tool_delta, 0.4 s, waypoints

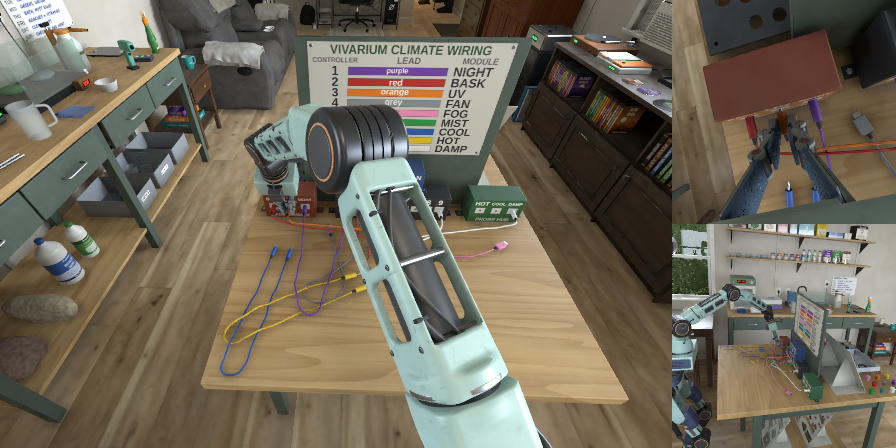R -138 606 687, 2 93 36, 100 0 -4, 12. Base. Camera 669, 0 70 72, 100 0 0

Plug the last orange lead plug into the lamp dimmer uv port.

R513500505500501500489 B500500500
